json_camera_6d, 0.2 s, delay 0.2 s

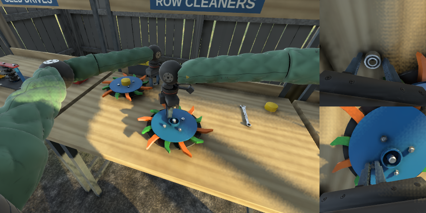R 42 35 671, 0 77 63, 25 61 -75, 12. L -34 -151 978, 0 77 63, -65 48 -59, 54. Base. Camera 517, 0 -78 -63
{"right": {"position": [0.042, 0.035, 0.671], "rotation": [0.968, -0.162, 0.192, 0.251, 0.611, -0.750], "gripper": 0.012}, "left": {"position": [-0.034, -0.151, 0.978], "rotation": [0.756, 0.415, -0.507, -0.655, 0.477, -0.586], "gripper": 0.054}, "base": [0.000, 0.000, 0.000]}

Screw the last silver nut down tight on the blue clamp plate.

{"right": {"position": [0.042, 0.035, 0.671], "rotation": [0.805, 0.372, -0.463, -0.593, 0.510, -0.623], "gripper": 0.000}, "left": {"position": [-0.034, -0.151, 0.979], "rotation": [0.756, 0.414, -0.507, -0.655, 0.477, -0.586], "gripper": 0.054}, "base": [0.000, 0.000, 0.000]}
